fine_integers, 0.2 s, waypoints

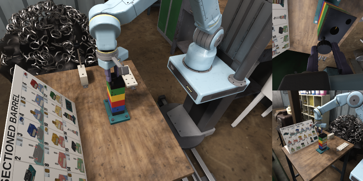R 601 159 245, -2 6 -100, -88 -48 -2, 28. Base. Camera 707 621 667, -29 -63 -72, -93 35 7
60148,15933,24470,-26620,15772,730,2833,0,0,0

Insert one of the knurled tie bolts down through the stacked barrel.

60151,15920,23423,-26627,15771,740,2073,3,13,0
